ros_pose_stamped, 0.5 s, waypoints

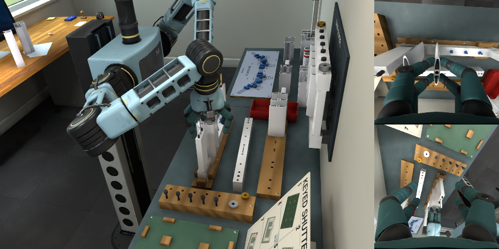R 398 -297 318, -6 16 -99, -93 -36 0, 69, tips 19 -43 131, 19 43 131, -19 43 131, -19 -43 131. L 323 -47 184, 1 0 -100, -5 100 0, 3, tips 19 11 130, 19 -8 131, -19 -10 130, -19 10 130. Base. Camera 616 -1013 834, -30 77 -56, 95 30 -10
right_pose: {position: {x: 0.3979, y: -0.2974, z: 0.3180}, orientation: {x: -0.823, y: 0.562, z: 0.069, w: 0.050}}
right_gripper: {position: 0.0693}
right_thumb: {thumb_x: 0.0186, thumb_y: -0.0427, thumb_z: 0.1309}
right_index: {index_x: 0.0186, index_y: 0.0428, index_z: 0.1312}
right_middle: {middle_x: -0.0186, middle_y: 0.0428, middle_z: 0.1310}
right_ring: {ring_x: -0.0186, ring_y: -0.0429, ring_z: 0.1313}
left_pose: {position: {x: 0.3230, y: -0.0471, z: 0.1835}, orientation: {x: -0.024, y: 1.000, z: -0.001, w: 0.005}}
left_gripper: {position: 0.0034}
left_thumb: {thumb_x: 0.0188, thumb_y: 0.0111, thumb_z: 0.1298}
left_index: {index_x: 0.0186, index_y: -0.0085, index_z: 0.1305}
left_middle: {middle_x: -0.0186, middle_y: -0.0097, middle_z: 0.1302}
left_ring: {ring_x: -0.0186, ring_y: 0.0097, ring_z: 0.1303}
base: {forward: 0.0000, left: 0.0000, turn_left: 0.000}

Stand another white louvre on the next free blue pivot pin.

right_gripper: {position: 0.0699}
right_thumb: {thumb_x: 0.0186, thumb_y: -0.0436, thumb_z: 0.1303}
right_index: {index_x: 0.0186, index_y: 0.0430, index_z: 0.1312}
right_middle: {middle_x: -0.0186, middle_y: 0.0432, middle_z: 0.1312}
right_ring: {ring_x: -0.0186, ring_y: -0.0431, ring_z: 0.1313}
left_pose: {position: {x: 0.3231, y: -0.0469, z: 0.1820}, orientation: {x: -0.024, y: 1.000, z: -0.001, w: 0.006}}
left_gripper: {position: 0.0000}
left_thumb: {thumb_x: 0.0187, thumb_y: -0.0029, thumb_z: 0.1232}
left_index: {index_x: 0.0186, index_y: 0.0146, index_z: 0.1170}
left_middle: {middle_x: -0.0186, middle_y: 0.0133, middle_z: 0.1172}
left_ring: {ring_x: -0.0186, ring_y: -0.0131, ring_z: 0.1173}
base: {forward: 0.0000, left: 0.0001, turn_left: 0.000}
